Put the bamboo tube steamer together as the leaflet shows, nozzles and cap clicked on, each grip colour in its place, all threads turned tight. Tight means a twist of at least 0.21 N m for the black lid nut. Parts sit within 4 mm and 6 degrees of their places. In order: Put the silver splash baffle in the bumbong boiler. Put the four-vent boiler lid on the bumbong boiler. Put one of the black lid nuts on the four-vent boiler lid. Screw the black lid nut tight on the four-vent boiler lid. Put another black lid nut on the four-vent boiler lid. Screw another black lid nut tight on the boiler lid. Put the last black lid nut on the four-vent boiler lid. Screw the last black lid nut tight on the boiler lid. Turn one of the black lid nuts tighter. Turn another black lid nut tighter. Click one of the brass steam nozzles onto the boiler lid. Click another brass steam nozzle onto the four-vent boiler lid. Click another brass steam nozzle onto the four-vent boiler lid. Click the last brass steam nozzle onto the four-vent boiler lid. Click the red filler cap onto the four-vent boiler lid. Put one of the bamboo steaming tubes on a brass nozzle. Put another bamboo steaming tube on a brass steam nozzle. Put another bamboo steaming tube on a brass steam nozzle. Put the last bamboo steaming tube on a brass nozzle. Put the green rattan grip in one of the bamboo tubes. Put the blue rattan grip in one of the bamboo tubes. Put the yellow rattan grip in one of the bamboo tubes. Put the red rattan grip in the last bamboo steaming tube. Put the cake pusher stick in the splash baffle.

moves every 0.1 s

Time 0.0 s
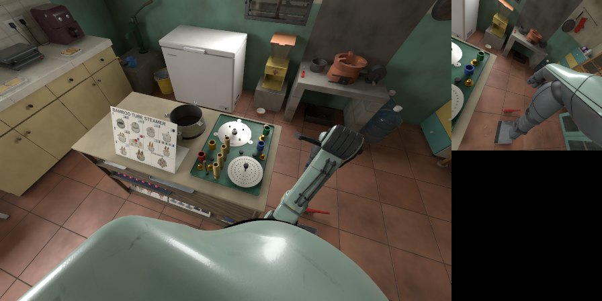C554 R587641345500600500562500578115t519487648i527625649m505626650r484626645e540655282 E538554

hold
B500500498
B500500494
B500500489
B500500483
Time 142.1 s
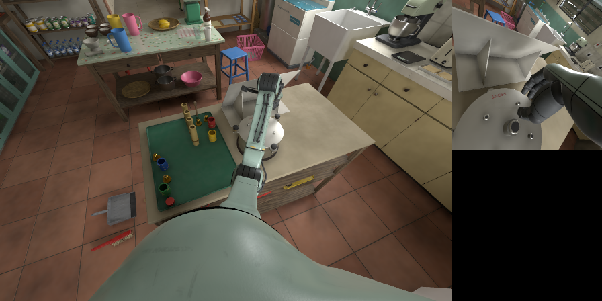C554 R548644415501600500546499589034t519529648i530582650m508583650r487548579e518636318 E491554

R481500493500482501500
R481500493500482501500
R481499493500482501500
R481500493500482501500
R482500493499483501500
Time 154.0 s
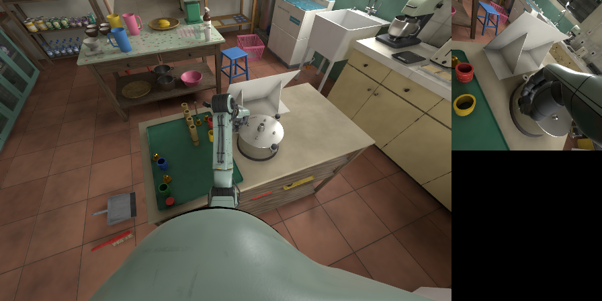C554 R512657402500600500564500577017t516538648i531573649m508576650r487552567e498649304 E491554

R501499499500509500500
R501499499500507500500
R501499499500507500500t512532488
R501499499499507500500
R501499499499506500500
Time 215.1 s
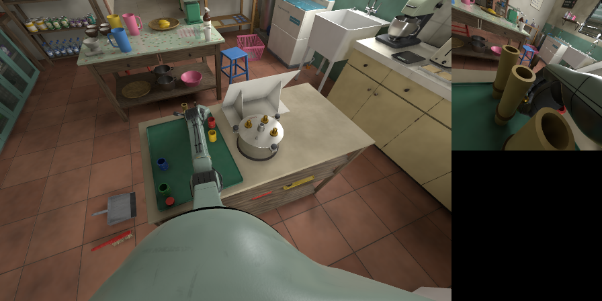C554 R459684440483596521531485594015t520538649i531575650m509567650r487548580e482640315 E491554

Rt501513496i499492498m499495497r500500496
Rt501517494i499492497m499493496
R500498500t501512497i499494498m500495498r500500496
R501490499t501512497i499493498r500500497
R502480498r500500497
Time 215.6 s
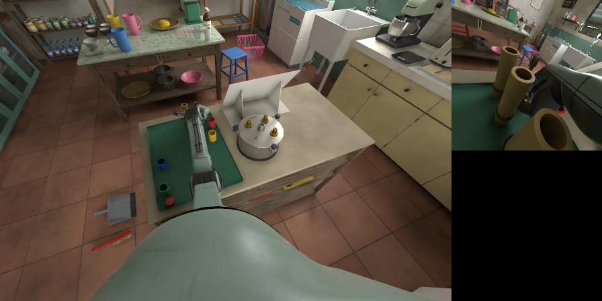C554 R459682440483596521531485594010t520540648i531573650m508566649r487548574e483640314 E491554

R507469495500501500500r500501497
R513461492t501512496i498492498m500495498r500501497
R520459487500501500500t501514495i498491497m500494497r500501497
R527462482500502500500t502517495i498490497m499493497r500501497
R532467478499502500500t502517494
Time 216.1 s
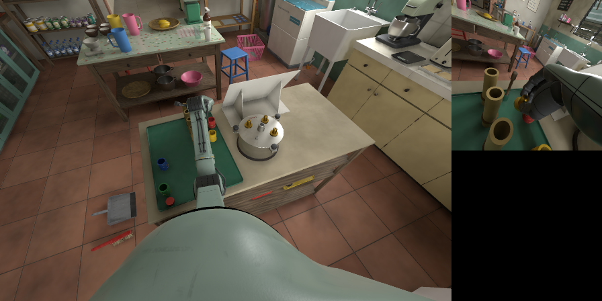C554 R468663434483596523533484593010t520540648i531573650m508566649r487550570e486643312 E491554

R535472476499502500500t502518494i498489496m499492496r500501498
R538476475499502500500m500493497r500502499
R540481474499502499500
R541483473499502499500
R540485472499502500500
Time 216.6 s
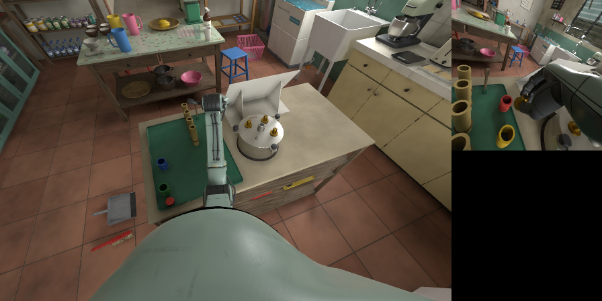C554 R488650420485596523536484592009t520541648i531573650m508565649r487552568e494648306 E491554

R541488472499503500500
R542489472
R542489472499502500500
R542489472499502500500
R542490472499502500500
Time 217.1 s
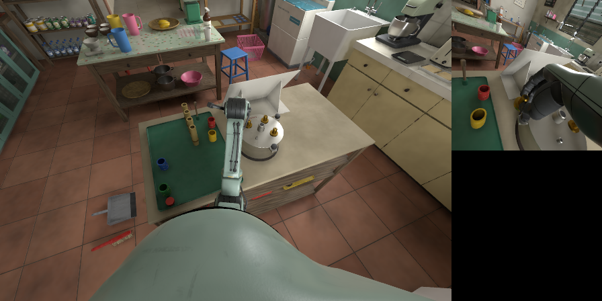C554 R511644405485596524540484590009t520541648i531573650m508565649r487552568e504653299 E491554

R542490472499503500500
R543492472499503500500
R542495472499502500500
R538504474499502500500
R531513479
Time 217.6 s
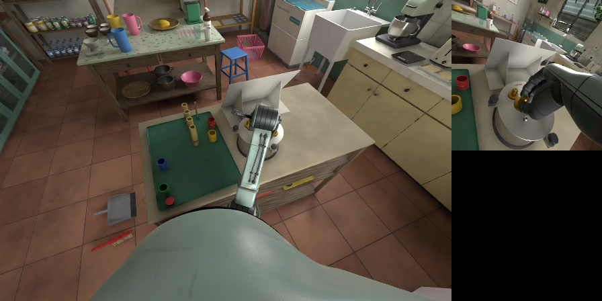C554 R533642389486596524544485588009t520541648i531573650m508565649r487552568e513656292 E491554

R519518487
R507517495
R501510499
R500502500500501499500
hold
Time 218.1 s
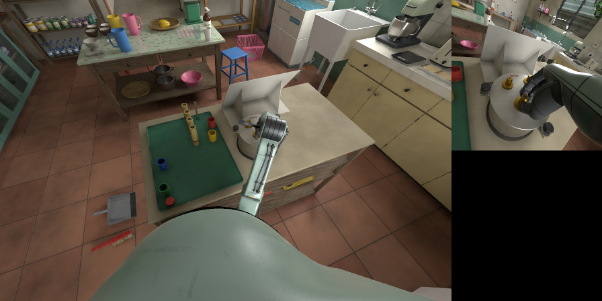C554 R538648386487596523545485588009t520541648i531573650m508565649r487552568e514658286 E491554

hold
R500500500
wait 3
R501502500500500499500t501518494i498488496m500495498
R501504500499500498500
R501504499499500498500
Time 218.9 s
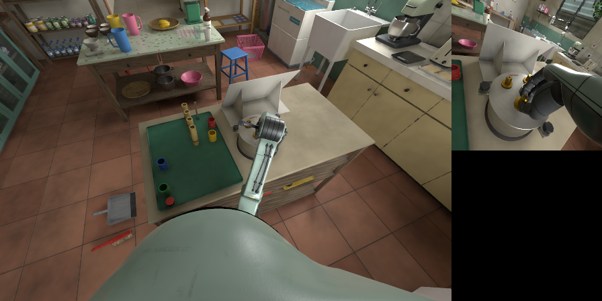C554 R538649386488597523545485588009t520541648i532572650m508565649r487552568e513658286 E491554

R501504499499500498500
R501505500
R500506500
R500507500
R500508500
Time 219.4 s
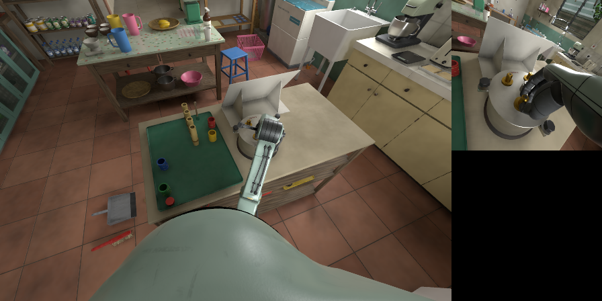C554 R539652386490597522545485588009t520541648i532572650m508565649r487552568e512659284 E491554

R500511500
R500515500
R500514500
R499515500499500500500
hold
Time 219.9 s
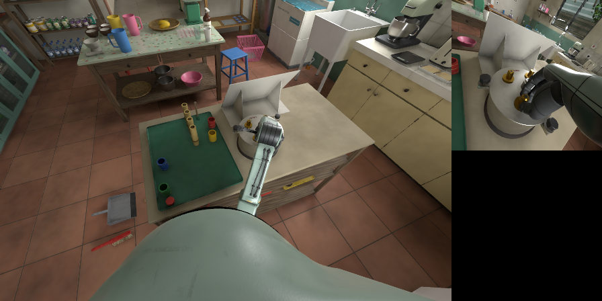C554 R539656386490597523545484588008t520541648i532573650m508565649r487552568e512660283 E491554

R500510501i497490497m499492496
R500506501
R500501501
R500499501
R500497501
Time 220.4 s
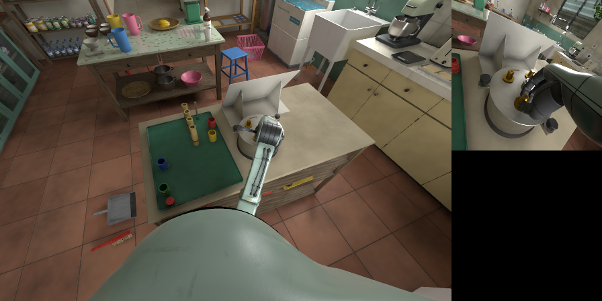C554 R539655386490597522544485588008t520541648i531573650m507565649r487552568e512660283 E491554

hold
R500497500
R500497500
hold
R500499500
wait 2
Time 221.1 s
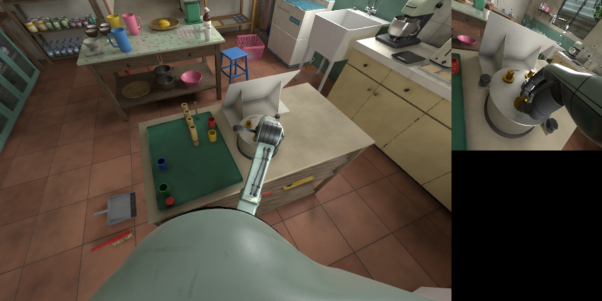C554 R539655386490597522545485588009t520541648i531573650m507564649r487552568e512660283 E491554

hold
R500500500
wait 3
Rm500494497
Rt501508498i499495499m500497499
Rt500499500i500501500m499500500
Rm500501500
hold
Rt500499500i500501500m501501500
Rt500499500i500501500m500502500
Rt500496500i500504500m500505500
hold
Rt500498500i500501500
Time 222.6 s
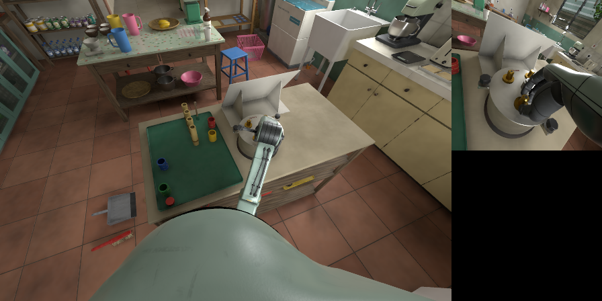C554 R539655386490597522545485588020t519535648i531579650m507570649r487552568e512660283 E491554

Rm500505500r500498505
Rm500506501r500499506
Rt500500501i500499500m501505501r500499506
Rr500499506
Rr500498505
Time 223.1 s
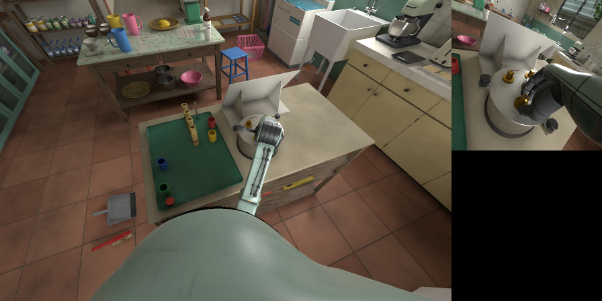C554 R539655386490597522545485588022t519535649i531577650m508576650r487550576e512660283 E491554

Rm500501500r500498504
R500498500
R500494500r500500501e500494500
R500489500e500488500
R500484500e500483499
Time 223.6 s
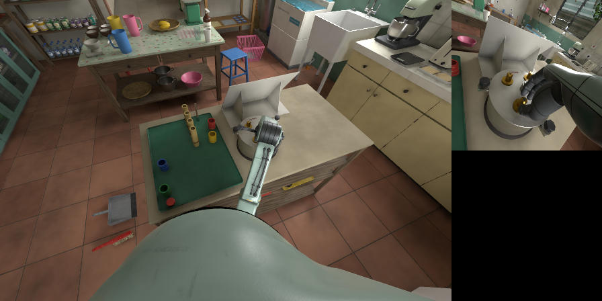C554 R539655386490597522545485588023t519535649i531577650m508577650r487548579e512661283 E491554

R500480500e500480500
R500475500e501478502
R500474500e501478503
R500476500e501479502
R500480500e500480500
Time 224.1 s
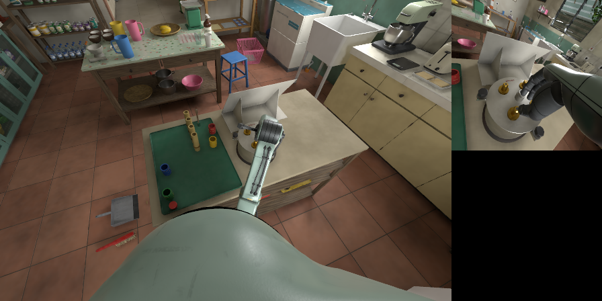C554 R539653386490597522545485588023t519535649i531577650m508577650r487548579e512660284 E491554

R500481500e500480499
R500480500e500480499
R500480499e500480500
R500481500e500480500
R500480500e500480500
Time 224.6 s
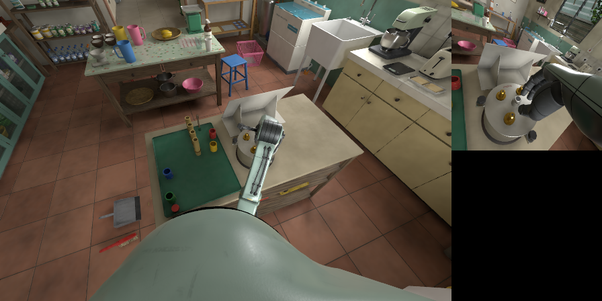C554 R539654386490597522545485588023t519535649i531577650m508577650r487548579e512661284 E491554

R499479500e500480500
R499481500e500480499
R500480500e500480500
R500480500e500480500
R500480500e500480500
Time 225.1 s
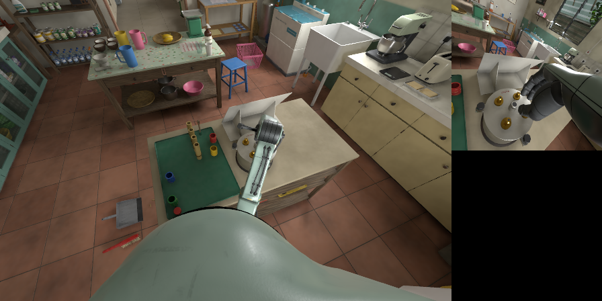C554 R539653386490597522545485588023t519535649i531577650m508577650r487548579e512661284 E491554

R500481500e500480499
R500480500e500480499
R500481500e500480499
R500483500e499481498
R500488500e499484497
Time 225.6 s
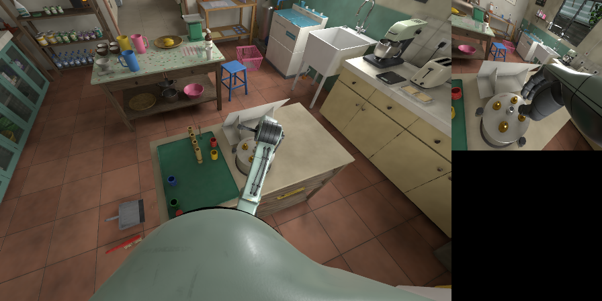C554 R539655386490597522545485588023t519535649i531577650m508577650r487548579e512661283 E491554

R500494500e499491498
hold
hold
hold
hold
R494495496t500497500i500503500m500503500
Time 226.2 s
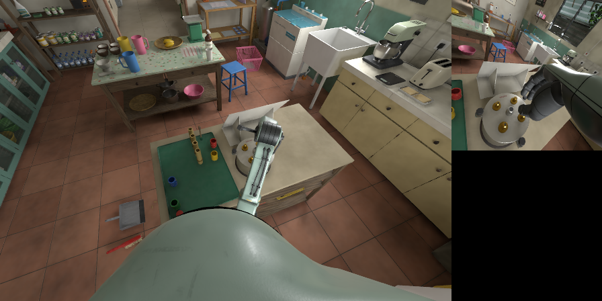C554 R538655386490597522545485588023t519535649i531577650m508577650r487548579e511660283 E491554

R487493491499501500500t500494500i500506500m500506500
R476503484498503499500t500491500i500509500m500509500
R466516479498504499500t500489500i500510500m500510500
R462523476498504499500t500489500i500511500m500511500
R462525475497504499500m500507500
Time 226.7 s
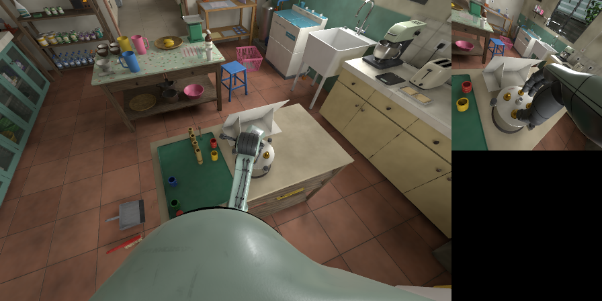C554 R523661375493598520550486585051t519521649i531591650m508591650r487548579e504664273 E491554

R462526475497504499500
R462526476497504500500
R462526476497504500500
R462527476497504500500
R462526476497504500500
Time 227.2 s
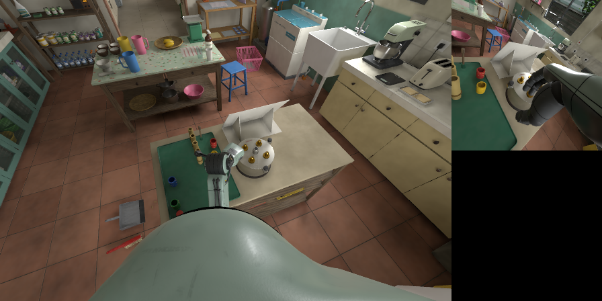C554 R502676361496599515557490581055t519519649i531594650m508593650r487548579e497667254 E491554

R462526476497504500500
R462526476497504500500
R462527476497504500500
R462527476497504500500
R462526476497504500500
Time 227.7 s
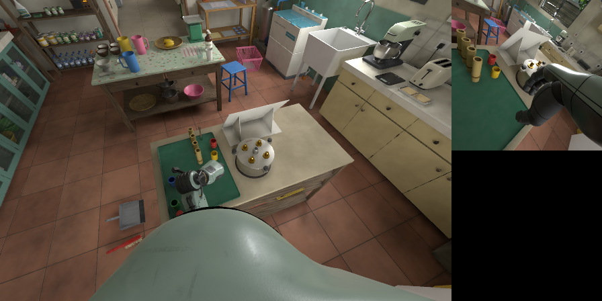C554 R481691348499599511564492577055t519519649i531594650m508593650r487548579e499668243 E491554

R462526475496504500500
R462526476496504501500
R462526477497504501500
R462527476496504501500
R462527476496504501500
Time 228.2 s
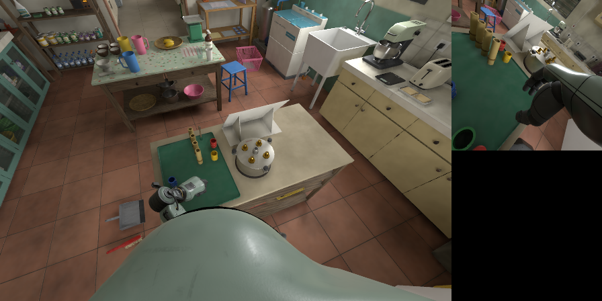C554 R460705334500600507570495571055t519519649i531594650m508593650r487548579e500668244 E491554

R462526476496504501500
R462526476496504501500
R462526477496504501500
R465527479496504501500
R470527481496504501500
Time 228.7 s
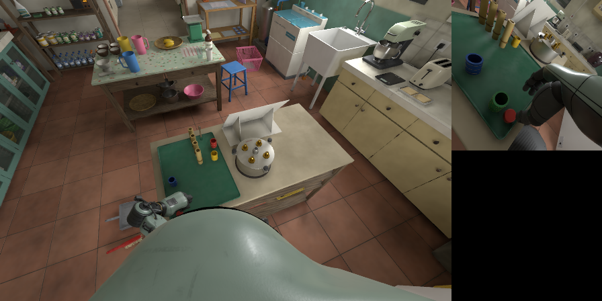C554 R440720321501600502576498565055t519519649i531594650m508593650r487548579e493667250 E491554

R481524489
R492519496
R498510499
hold
hold
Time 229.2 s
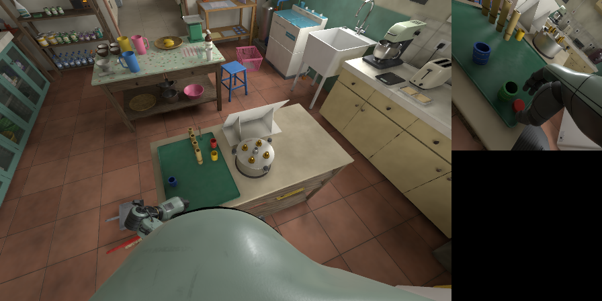C554 R436727319500600500576500565055t519519649i531594650m508593650r487548579e489667251 E491554

hold
hold
R501507500t500507500i499496500m500496500
R501514500t500508500i499494500m500495500
R500518500t500507500i500494500m500495500
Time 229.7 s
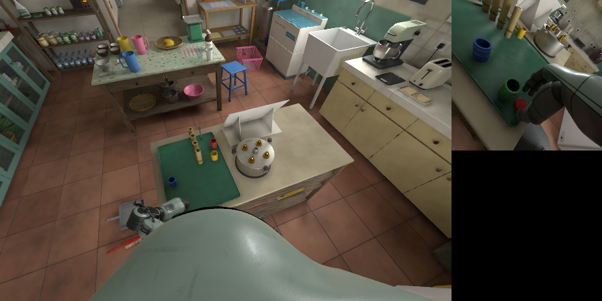C554 R437731319500600500576500565045t519525649i530589650m508589650r487548579e489667251 E491554

R500518500t500505500i500494500m500495500
R500515500t500504500i500494500m500495500
R500510500t500504500i500494500m500495500
R500505500t500505500i500494500m500495500
R500502500t500505500i500494500m500495500
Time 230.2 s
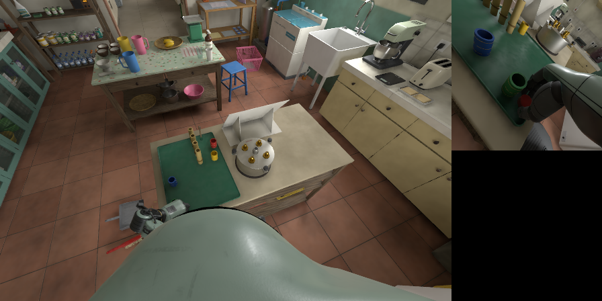C554 R436737319500600500576500565032t519530649i531580650m508583650r487548579e489667252 E491554

Rt500500499i500493500m500500499
Rt501507498i500496499m500497499
Rt502519495i499492497m500492497r500500497
Rt503530491i498488496m499487496r500500496
Rt503532490i498485495m499485495
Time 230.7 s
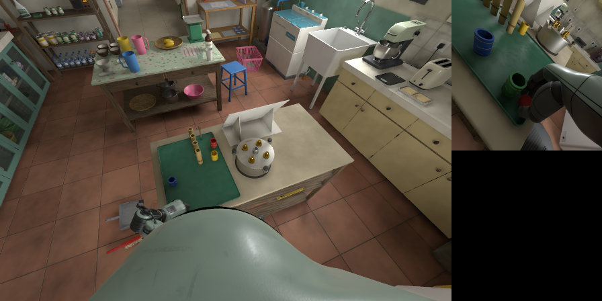C554 R437737319500600500576500565029t519532648i531578650m508582650r487549576e489667252 E491554

Rr500500497
R501499500r500500497
R504492502r500500497
R508483507500499500500r500501497
R519479516500497500500r500501497
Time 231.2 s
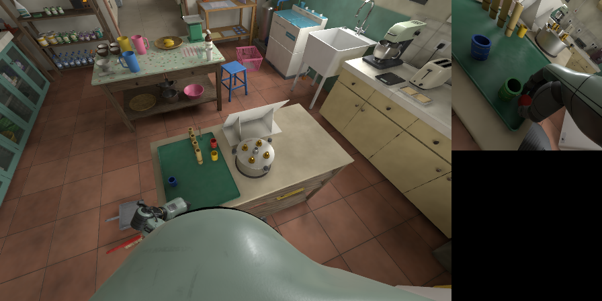C554 R439732321500600500575500566028t519533649i531578650m508581650r487549572e491667251 E491554

R531479524500495500500
R538481528500494500500r500501497
R540483530500494499500
R540484531501494499500
R540484531502494500500r499502499
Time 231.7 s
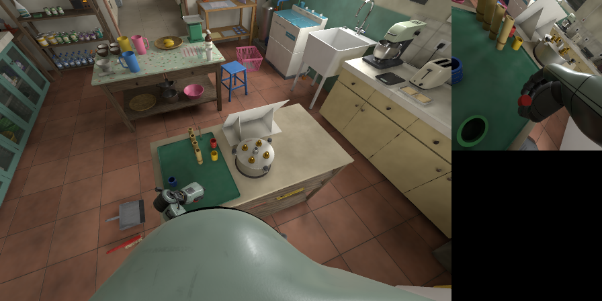C554 R460722337499600499567501574028t519533649i531578650m508581650r487550568e498668246 E491554

R540484531501494499500
R541483531501494499500
R541483532502494499500
R540484532501494499500
R539484532501494500500
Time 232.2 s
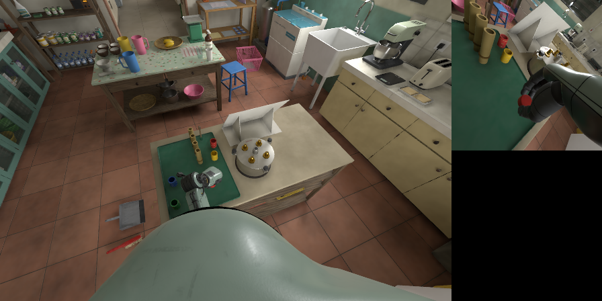C554 R483713354499600499558501581028t519533649i531578650m508581650r486552568e498668247 E491554

R540484532501494500500
R541483532501494499500
R541483532501494499500
R540483532501494499500
R540483532501494499500
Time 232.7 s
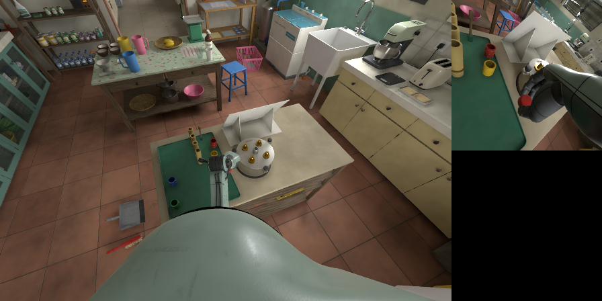C554 R505704371499600499548501588028t519533649i531578650m508581650r486552568e497667258 E491554

R540484531501494500500
R541483531501494500500
R540483531501494499500
R540483531501494499500
R540484531501495500500
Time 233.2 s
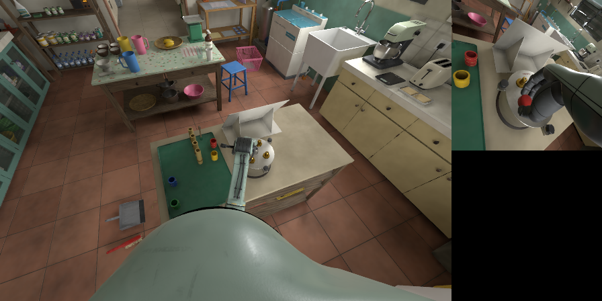C554 R528695389499600499537501593028t519533649i531578650m508581650r486552568e503663276 E491554

R540485531501495500500
R539490530501494499500
R534497526501495499500
R522506517501497500500
R509513507
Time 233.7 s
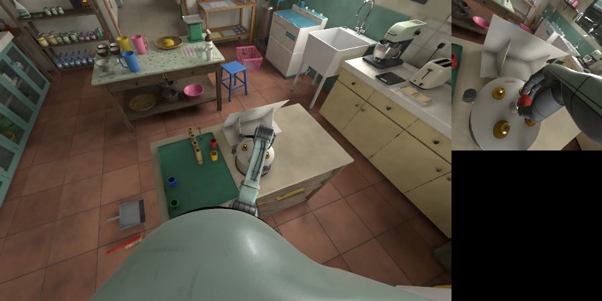C554 R544694402499600500529501596028t519533649i531578650m508581650r486552568e513655292 E491554

R502510501
hold
hold
hold
hold
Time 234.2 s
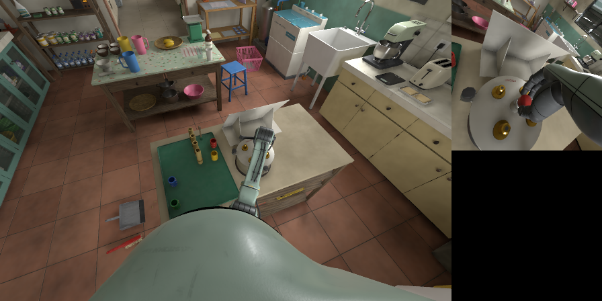C554 R545695402499600500529500596028t519533649i531578650m508581650r486552568e513656292 E491554

hold
hold
R499502501
R499504501500500502500
R499505501501500502500
R500505501501500501500
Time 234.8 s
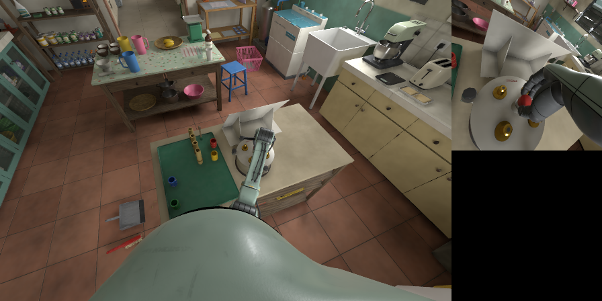C554 R544697402498600501529500596028t519533649i531578650m508581650r486552568e514656292 E491554

R500506500
R500505500
R499505500
R500505500
R500508500
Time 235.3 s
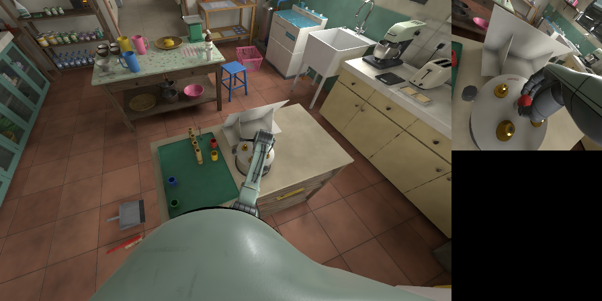C554 R544700402497600501529500596028t519532649i531578650m508581650r486552568e514656291 E491554

R500508500
R500509500
R500511500
hold
hold
R501506500
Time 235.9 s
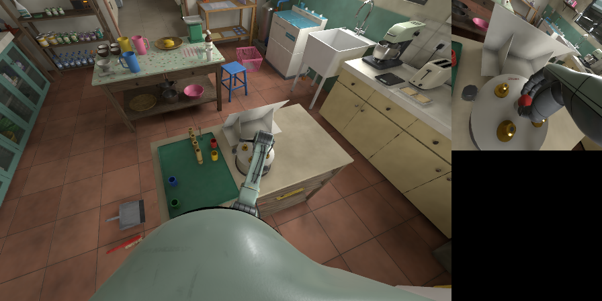C554 R545701403498600502529499596028t519532649i531577650m508581649r486552568e514656292 E491554

R500503500
R500500500
R500498500
hold
Ri497485495m500486495
hold
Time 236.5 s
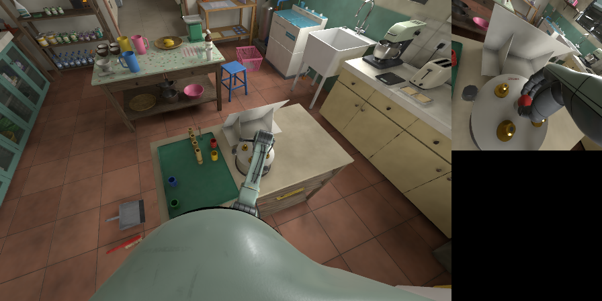C554 R544700402497600501529500596030t519531649i531578650m508582650r486552568e513656291 E491554

hold
Rt501516496i499492498m500493498
Rt500501500i501500500m499500500
Rt500499500m500501500
Ri500501500
Rt500500499m500501500
Ri499501500
Rt500496500i500505500m500505500r500500501
Rt500496500i499507500r500498505
Rt500497500i500505500m501502500r500499506
